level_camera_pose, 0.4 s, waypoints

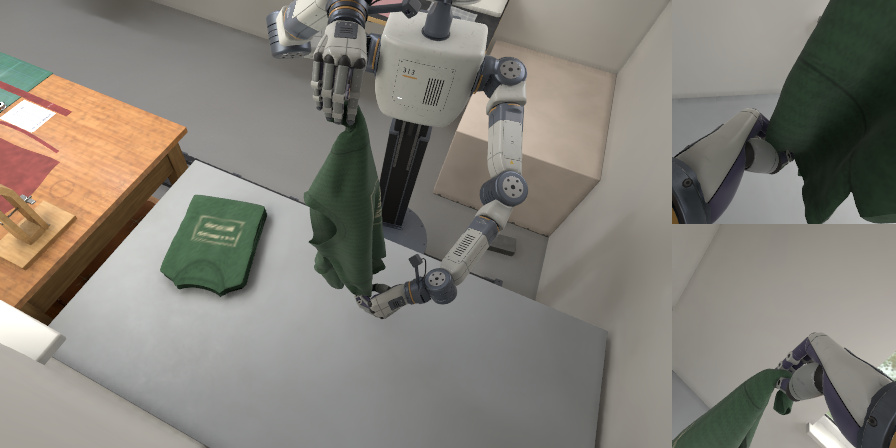R 35 458 502, -6 82 -57, -7 -58 -81, 1, tips 14 36 125, 21 52 126, 3 53 127, -13 48 122, -28 49 109. L 102 1049 461, -63 57 53, 64 0 77, 0, tips 15 -40 125, 22 -51 126, 5 -49 126, -12 -46 122, -28 -49 109. Base. Camera 1299, 3 84 54, 100 -4 0
R509615376494582443493442419001t500500500i500500500m500500500r500500500l500500500 L526762365437557553564500577000t500500500i500500500m500500500r500500500l500500500 B500500500

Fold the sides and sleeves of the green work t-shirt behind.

R509614376494582443493442419000t507543476i497475487m502486492r500499500 L525762365t506458476i496526487m500514492
